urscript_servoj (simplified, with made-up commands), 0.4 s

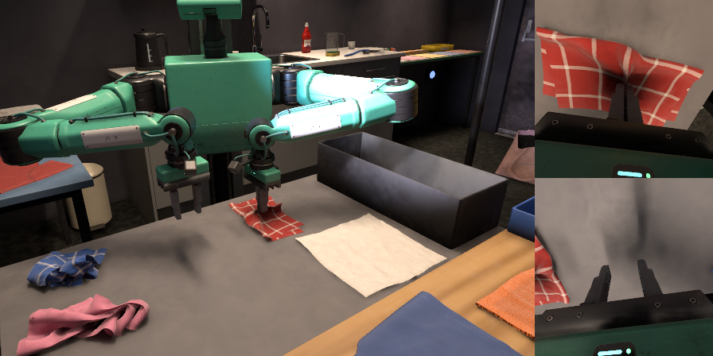R joints 85 40 -82 115 89 -95 54, 507 -139 92, -1 1 -100, 35 -94 -1, 40. L joints 93 29 -101 124 86 -80 26, 420 60 31, 0 -1 -100, -94 -35 0, 2. Torso joints 450. Base. Camera 1364 -139 534, -90 20 -40, 23 97 -2
right: servoj([1.4861, 0.6946, -1.4346, 2.0080, 1.5516, -1.6666, 0.9511])
right: rq_move(162)
left: servoj([1.6199, 0.5063, -1.7666, 2.1661, 1.5046, -1.3992, 0.4512])
left: rq_move(251)
set_torso([0.450])
set_base([0.000, 0.000, 0.0000])

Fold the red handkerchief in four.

left: servoj([1.6809, 0.5146, -1.6996, 2.1761, 1.6033, -1.4511, 0.4432])
left: rq_move(255)
set_base([0.000, 0.000, 0.0002])
